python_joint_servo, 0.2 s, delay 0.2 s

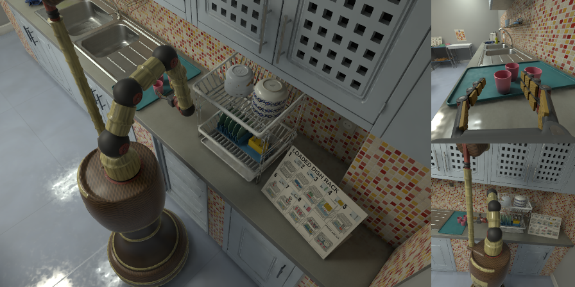R joints -36 36 36 98 108 75 9, 342 539 108, -26 94 -21, 96 27 1, 88. Torso joints 278. Base. Camera 171 -920 1424, 20 58 -79, 95 -32 0
arm.servo_j([-0.623, 0.631, 0.624, 1.715, 1.882, 1.310, 0.156])
arm.gripper.move(0.088)
torso.move(0.278)
base.move(0.000, 0.000, 0.000)

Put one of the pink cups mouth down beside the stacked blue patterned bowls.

arm.servo_j([-0.641, 0.652, 0.625, 1.695, 1.899, 1.301, 0.159])
arm.gripper.move(0.084)
